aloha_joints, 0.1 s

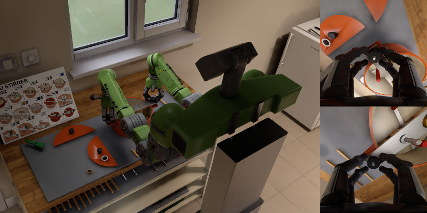R joints -6 43 13 58 119 149 72, 649 -141 142, 0 0 -100, 62 79 0, 26, tips 19 -21 147, 18 21 146, -18 21 146, -18 -21 146. L joints -6 34 39 34 129 136 -81, 648 140 142, 0 -1 -100, 82 -58 0, 26, tips 19 21 147, 18 -21 147, -18 -21 147, -18 21 147. Torso joints 729. Base. Camera -540 739 1367, 59 -47 -65, -57 -82 7
[-0.099, 0.586, 0.685, 0.601, 2.253, 2.377, -1.408, 0.21, 0.019, 0.021, 0.147, 0.018, -0.021, 0.147, -0.018, -0.021, 0.147, -0.018, 0.021, 0.147, -0.099, 0.743, 0.231, 1.008, 2.075, 2.606, 1.265, 0.21, 0.019, -0.021, 0.147, 0.018, 0.021, 0.146, -0.018, 0.021, 0.146, -0.018, -0.021, 0.146, 0.729, 0.000, 0.000, 0.000]

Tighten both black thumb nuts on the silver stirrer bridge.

[-0.100, 0.606, 0.609, 0.682, 2.218, 2.423, -0.957, 0.20, 0.018, 0.021, 0.147, 0.018, -0.021, 0.147, -0.018, -0.022, 0.147, -0.018, 0.021, 0.147, -0.099, 0.714, 0.306, 0.950, 2.099, 2.580, 0.803, 0.21, 0.018, -0.021, 0.146, 0.018, 0.021, 0.146, -0.018, 0.021, 0.146, -0.018, -0.022, 0.146, 0.729, 0.000, 0.000, 0.000]
